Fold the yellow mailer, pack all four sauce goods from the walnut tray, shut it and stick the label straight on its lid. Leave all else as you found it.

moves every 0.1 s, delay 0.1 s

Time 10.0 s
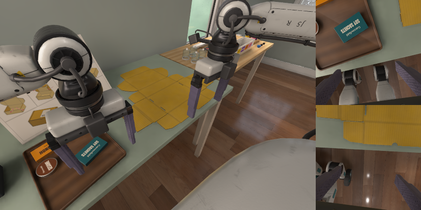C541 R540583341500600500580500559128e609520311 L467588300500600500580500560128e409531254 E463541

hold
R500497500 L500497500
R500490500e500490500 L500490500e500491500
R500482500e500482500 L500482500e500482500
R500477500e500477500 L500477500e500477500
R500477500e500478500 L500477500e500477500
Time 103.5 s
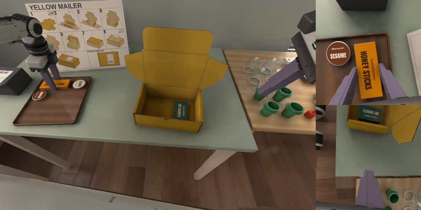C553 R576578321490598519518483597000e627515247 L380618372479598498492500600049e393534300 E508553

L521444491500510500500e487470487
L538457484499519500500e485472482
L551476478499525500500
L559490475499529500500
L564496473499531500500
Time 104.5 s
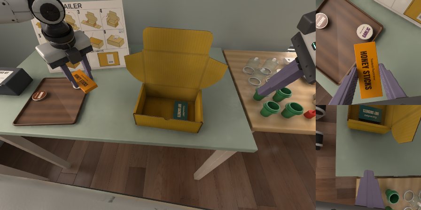C553 R576579321490598519518483597000e627515247 L436594349486598517576500565049e387517292 E508553

L570499479499530499500e526492520
L572500483499530499500e533492523
L573500488499529499500e540493525
L574500491500527499500e546495525
L574501492500526499500e550498523
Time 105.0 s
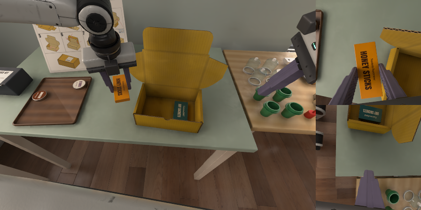C553 R576579321490598519518483597000e627515247 L474594340496598521599500515049e407513305 E508553

L570504493500525499500e550502520
L554519495500520499500e540510516
L536536497500513499500
L517549499501506499500
L504552500
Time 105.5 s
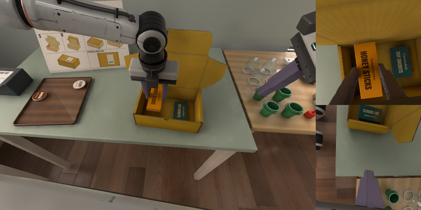C553 R576579321490598519518483597000e627515247 L499605338503598520599500484049e425517312 E508553

L499542500
L499527501500500500500e503511502
L499513500
L499504500
hold
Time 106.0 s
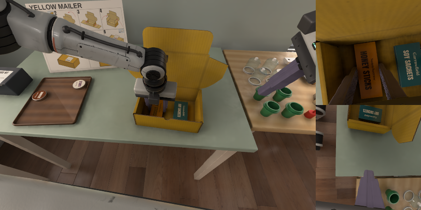C553 R576578321490598519518483597000e627515247 L500621338504598521599500484049e428527314 E508553

hold
hold
hold
L500500500500500500517
hold
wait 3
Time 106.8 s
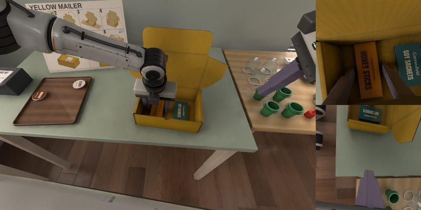C553 R576578321490598519518483597000e627515247 L500621338504598521599500484066e428527314 E508553

hold
L500486500
L500460500
L494443501
L484442501500502500500e479471489
L467458503499505500500e465479485
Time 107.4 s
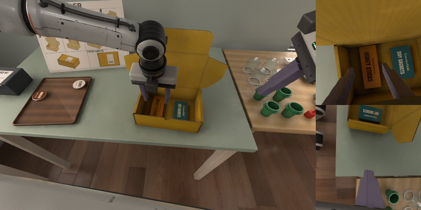C553 R576579321489598519518483597000e627515247 L496600338504598521598500483066e422517311 E508553

L448480506499507500500e448492480
L435495507500509500500
L432499507500510501500
L433499508500510501500
L433499511500511501500
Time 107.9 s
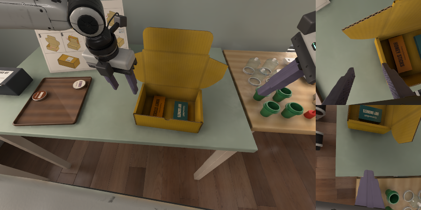C553 R576579321489598519518483597000e627515247 L464594342508598520594499466066e391519297 E508553

L434500517500512501500e462512466
L436502522499513501500e473509472
L439502528500515501500
L441503531500517501500
L441504533500517501500
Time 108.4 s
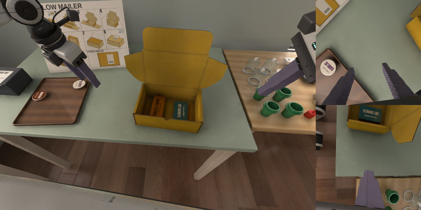C553 R576578321489598519518483597000e627515247 L430595355513598517582499443066e377525283 E508553

L442504534501517501500
L448509531501516501500
L458518525501513501500e508504512
L473519517501508501500
L489510508
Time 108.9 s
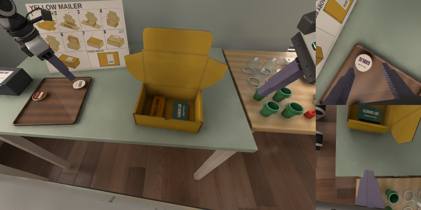C553 R576579321490598519518483597000e627515247 L405602369517598513565499424066e379529286 E508553

L499502502501501501500
hold
hold
hold
L502515503500500500503
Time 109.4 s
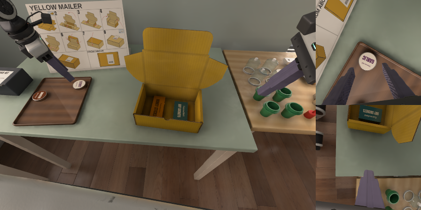C553 R576579321490598519518483597000e627515247 L404602369516598514565500424066e379529287 E508553

L504530505
L505534505
L505529504
L504524504
L503520503
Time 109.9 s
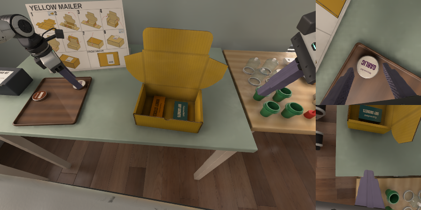C553 R576579321490598519518483597000e627515247 L406617372516598514565500424069e381534290 E508553

L502511502
hold
hold
L500500500
L500500500500500500496
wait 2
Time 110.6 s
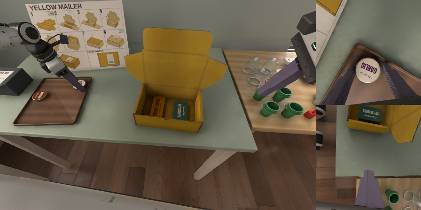C553 R576579321490598519518483597000e627515247 L407621372516598514565500424069e383536291 E508553

hold
L500500500500500500496
hold
L500500500500500500496
hold
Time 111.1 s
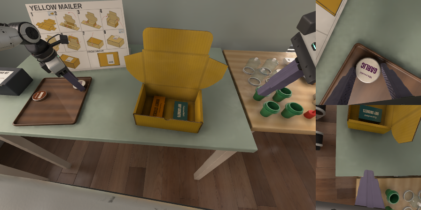C553 R576579321490598519518483597000e627515247 L407621372516598514565500424058e383536291 E508553

L500500500500500500496
hold
L500496500
L500473500e498487497
L503448498500499500500e495479493
L517444488500495500500e492477489
L533456477499490500500e491482487
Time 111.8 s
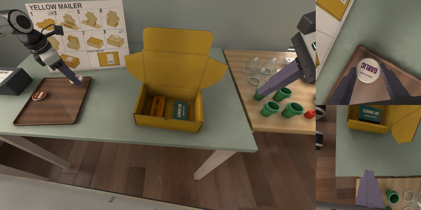C553 R576579321490598519518483597000e627515247 L407609372516598514565500424057e381531290 E508553

L545474468499486500500
L553488464499484500500
L557495462499483499500
L559496463499483499500e507489506
L561497466499484499500
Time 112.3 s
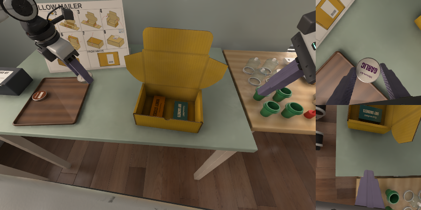C553 R576579321490598519518483597000e627515247 L435595353511598518584501446057e379523285 E508553

L563497471499486499500
L565499478499489499500
L568500484500491499500e545484535
L569500488500492499500e552484534
L569499491500493499500e558488531
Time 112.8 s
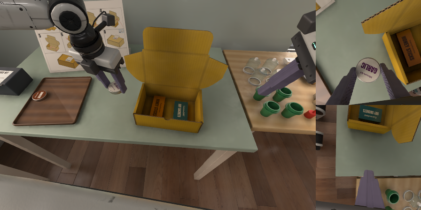C553 R576578321490598519518483597000e627515247 L466594341507598520594501465057e394517298 E508553

L569500492500493499500e561492527
L569500492500493499500e564495522
L569500492500494499500e567498516
L567503492500494499500e565502510
L558513494500495499500e558507505
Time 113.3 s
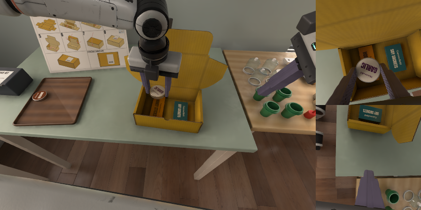C553 R576579321490598519518483597000e627515247 L504594336504598520597501478057e428513311 E508553

L545526495501496499500
L525540498501497499500
L508546500
L500539502
L499526501
